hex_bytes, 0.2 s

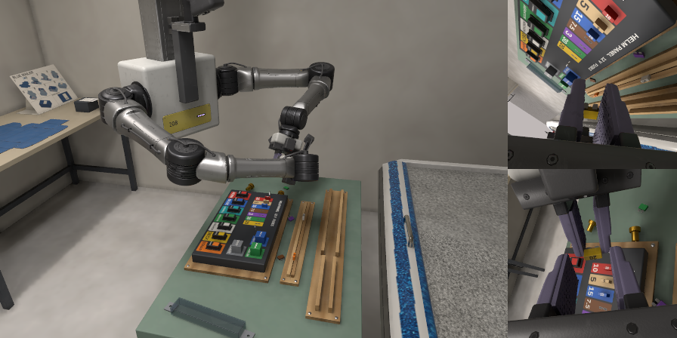R 83 535 1089, -29 43 86, 91 41 10, 36. L 72 550 1138, -31 81 -50, 91 41 10, 18. Base. Camera 705, -1 44 90, 100 2 0

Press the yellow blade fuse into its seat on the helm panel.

8028038838008008009EE800800800800800800FFF800800800
